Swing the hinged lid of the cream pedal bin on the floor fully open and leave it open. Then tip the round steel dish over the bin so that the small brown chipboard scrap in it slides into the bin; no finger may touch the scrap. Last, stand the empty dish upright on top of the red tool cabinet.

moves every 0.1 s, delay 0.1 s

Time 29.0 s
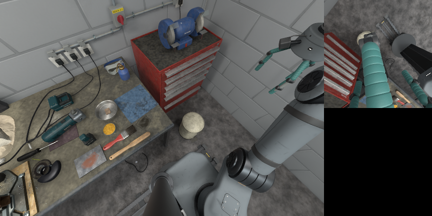C563 R618598334500600501557500418128e593553288

hold
R500501500
R500505500e500505500
R500511500e500512501
R500517500e500517500
R500521500e500519499
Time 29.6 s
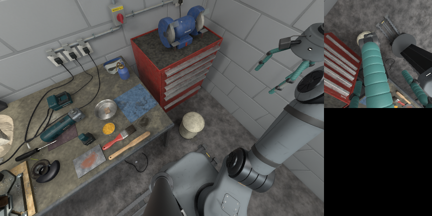C563 R618599334500600501557500418128e593552288

R500524500e499519497
R499527500e499518495
R500524500e499519497
R500521499e500520499
R500520500e500521500
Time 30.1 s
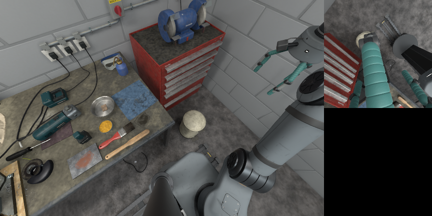C563 R618600334500600500557500418128e593551287

R500521500e500521500
R500520500e500521501
R500520500e500521500
R500521500e500520500
R500520500e500520500
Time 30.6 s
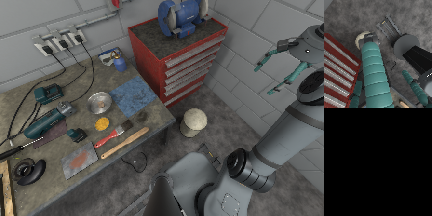C563 R618600334500600501557500418128e593551287

R500519500e500520500
R500519500e500520500
R500520499e500520500
R500520499e500521500
R500521500e500521500
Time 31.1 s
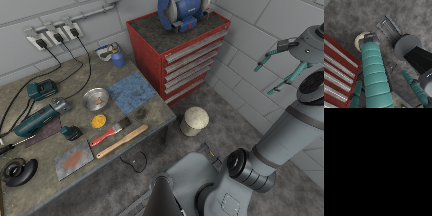C563 R618600334500600501557500418128e593551287

R500521500e500521500
R500521500e500521500
R500520500e500521500
R500519500e500521501
R500516500e501523503
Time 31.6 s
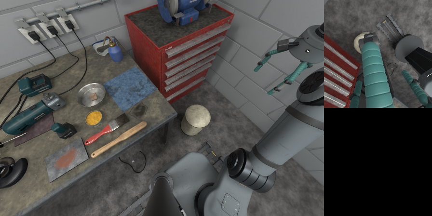C563 R618600334500600501557500418128e593551287

R500512500e502521505
Re501512503
R500502500
hold
hold
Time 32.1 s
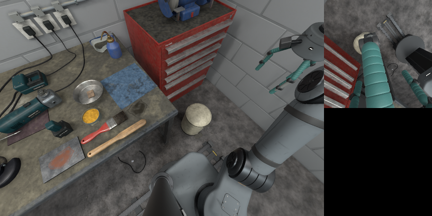C563 R618598334500600501557500418128e593553288

hold
R500503500500500500460
R501514498501499501460
R502527496503498503460
R502540494506497505460
R501549494507497505460
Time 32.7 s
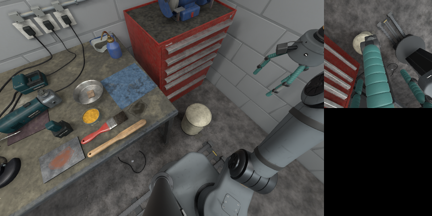C563 R618604333498600502558502419117e593550283

R501553494508497505460
R501554494508497506460
R502554492508497506460
R503554492507497505460
R502553493507497505460
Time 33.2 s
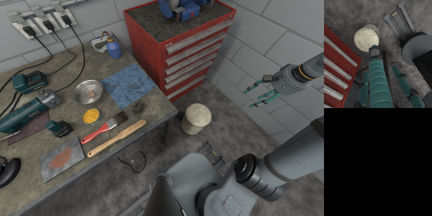C563 R619632330488598514562518424072e597546272

R502554493507497505460
R502554493507497505460
R502554493507497505460
R502554493506498505464
R502554492506498505500
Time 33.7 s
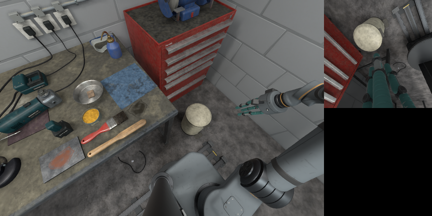C563 R620661327477594524564533431027e609553274

R502554492506498505500
R503554492507499505500
R502554493507500505500
R502554493506500505500
R502554493506500505500
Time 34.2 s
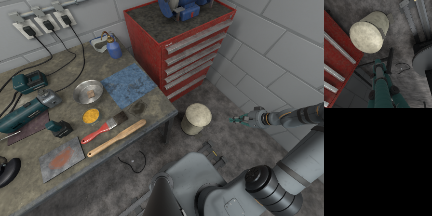C563 R621690323467588533562547437002e627572280

R501554493506501504500
R501554493505503503500
R501554493505505503500
R500554492504509503500
R499554492504513502500
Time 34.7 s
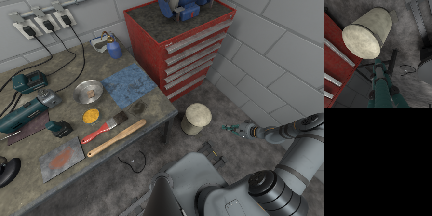C563 R621719319460582542555558440001e640601280

R497554494503515500500
R496554497502516499500
R495554501501513499500
R494552505500510499500
R494541507500506499500
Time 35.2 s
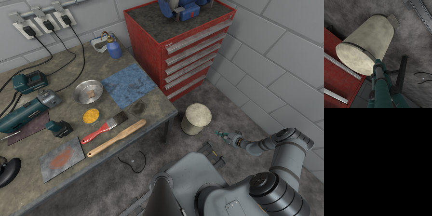C563 R619748317470578554537562431001e640631276

R496529507500503499500
R498515504
hold
hold
hold
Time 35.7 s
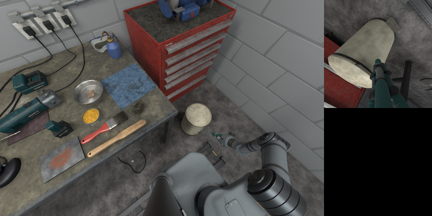C563 R617761319473578556534562429001e634645276

R496509507500501501500
R492517514501501501500
R489522518501501500500
R489521519501502500500
R489517520
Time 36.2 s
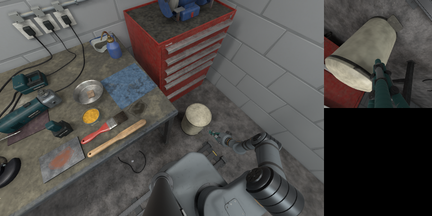C563 R614767324473578557532563429001e628651277

R490511519
R492501515
R495491511
R497481506
R499473503
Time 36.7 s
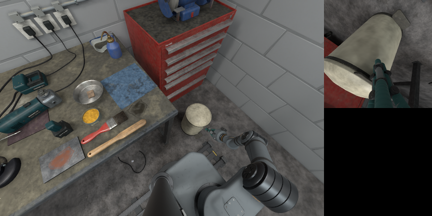C563 R609770333474577558531563429001e620655282

R498465505
R495459510501499501500
R493455516
R490453521
R488452523
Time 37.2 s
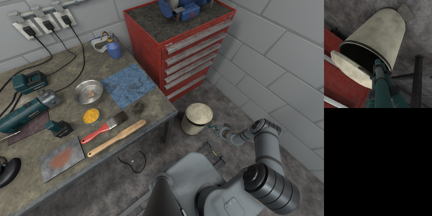C563 R607751336474577558531564429001e625636292

R487452524501499500500
R487454526
R486456528501499501500
R485459531501499501500
R483462534501499501500
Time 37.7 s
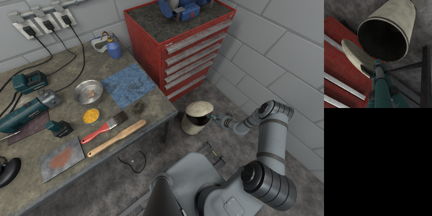C563 R601726349473577558532564430001e619611303

R481466537
R481469539501499500500
R480474541501499500500
R480480542
R480486542
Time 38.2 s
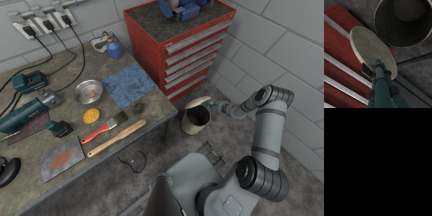C563 R591709369472576558533565431001e606596310

R481490539501500500500
R483494534
R486497528
R489499523
R492499518
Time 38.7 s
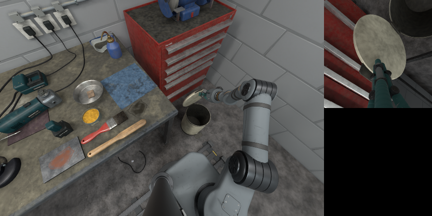C563 R581704388471576559533565432001e594597317

R494500514
R496500510
R497500506
hold
hold
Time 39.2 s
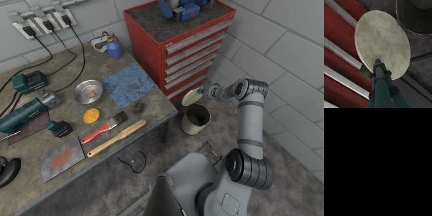C563 R578704394472576559533565432001e591599320

hold
hold
R502493490501496500530
R505484478501492500500
R504472468499489500500
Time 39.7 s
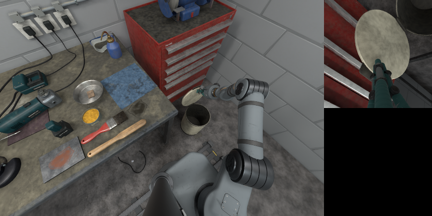C563 R578703393470575559534566433003e592598318

R496462466498488500500
R486456470497489499500
R479454474497490498500
R475453479496490498500
R473453482496491498500
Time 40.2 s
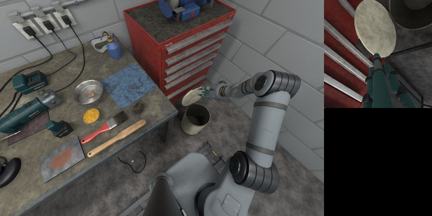C563 R575683378462578551548563439032e593576309

R471454485496493498500
R470454486496493497500
R469454487496493497500
R467455488496494497500
R465458488496494497500
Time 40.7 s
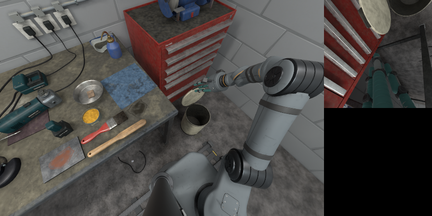C563 R560658370461582541559557442032e580556298

R463460487496494497500
R461461486496495497500
R459463486497495497500
R457466485497495498500
R456469485497495498500
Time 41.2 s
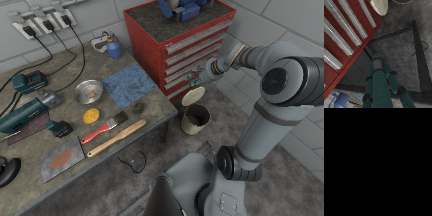C563 R540636363463587532567550445032e566546287

R454472484497495498500
R452474484498495497500
R451477483498496497500
R450481483498497498500
R449484483498497499500
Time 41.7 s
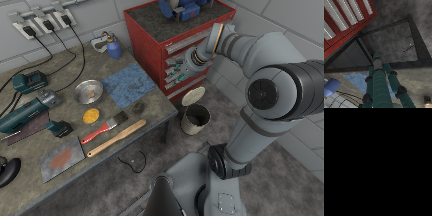C563 R515621355465590526574544449032e552542279

R449486483498496498500
R449488482
R448490482499497499500
R448491482499497499500
R447492483499498498500
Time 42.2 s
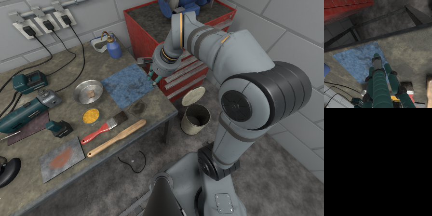C563 R488614345466592521578540452032e538542277

R447492482499498498500
R448492482499498499500
R449492482499498499500
R448493481
R447493480500500499500
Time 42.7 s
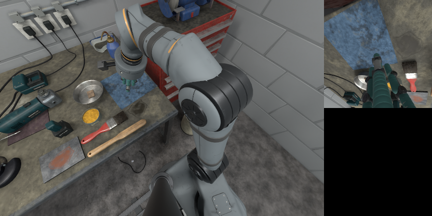C563 R459609336469593518581536454032e520544277

R448494480
R450501481500502500500
R454508483500504500500
R466515490
R479518497
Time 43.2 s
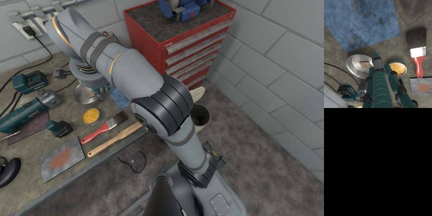C563 R432609325471594518580534451032e499550276

R492512501
R499504501500500501500
hold
hold
R495510505
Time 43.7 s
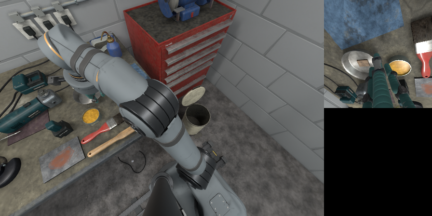C563 R427614324471594519579535450032e495552276

R491520509
R490524509
R492521507500500500500
R494518504
R495515503
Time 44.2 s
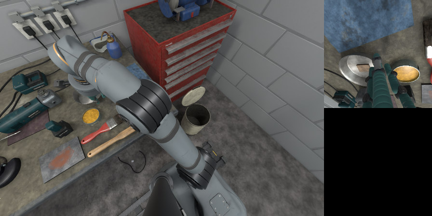C563 R423623328471594518580534450032e492556279

R498508502
R499502501500500500500
hold
hold
R500500500500500500468
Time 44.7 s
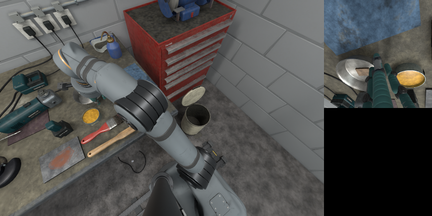C563 R422627329471594518580534450032e490557280

hold
hold
hold
hold
hold
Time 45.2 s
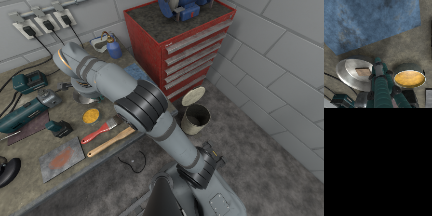C563 R422627328471594518580534450009e490557280

hold
hold
hold
hold
R501497500
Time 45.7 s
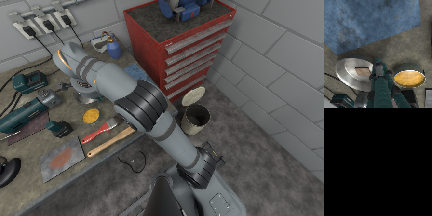C563 R422627328471594518580534450007e490557280

R505486501500502500500
R511472503500504501500
R524465505501508501500
R537464508501512501500
R547469510500516501500
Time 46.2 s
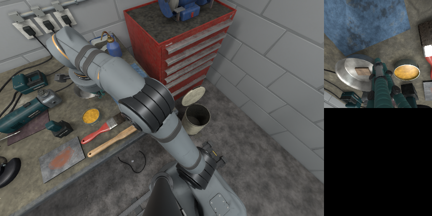C563 R429616330473594521575534443007e494554279

R552476512500518500500
R554483513500518500500
R554486513500518500500e528486489
R555489515500519500500
R554491515500520499500
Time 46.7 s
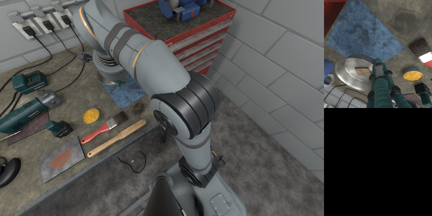C563 R457605337480594528552534422007e510545274

R555493516501520499500
R553495516501519500500
R543496513501515500500
R530497510500511499500
R514498505
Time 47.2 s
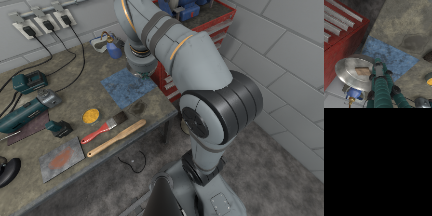C563 R483603344491594533524534409007e522542272

R504498502501502500500
hold
hold
hold
B506500505
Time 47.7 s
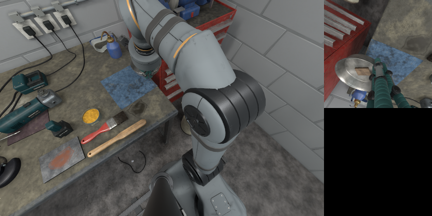C563 R486602345492594533521534408007e523542272

B515500513
B527500522
B537499530
B547498537
R501499500 B554496543
